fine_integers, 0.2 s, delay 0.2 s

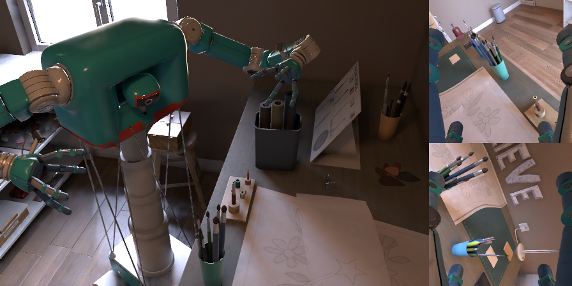R 345 -410 445, 74 59 -33, 67 -67 31, 126, tips 0 -73 123, 72 0 123, 0 72 123, -72 0 123. L 436 239 422, 3 -95 -30, -91 -15 38, 126, tips 0 73 123, 73 0 123, 0 -73 123, -73 0 123. Base. Camera 1041 -705 1031, -54 60 -59, 76 65 -4
34512,-40987,44511,-21135,-11677,-16889,12610,0,-7255,12322,7238,0,12328,0,7237,12328,-7238,0,12328,43634,23857,42192,16546,-10489,8026,12610,0,7273,12311,7281,0,12307,0,-7281,12307,-7280,0,12308,0,0,0

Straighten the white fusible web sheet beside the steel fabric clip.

34517,-40964,44522,-21053,-11746,-16865,12610,0,-7253,12323,7235,0,12329,0,7235,12329,-7235,0,12329,43543,24015,42147,16545,-10487,8031,12610,0,7274,12311,7282,0,12307,0,-7282,12307,-7282,0,12307,2247,-143,1236
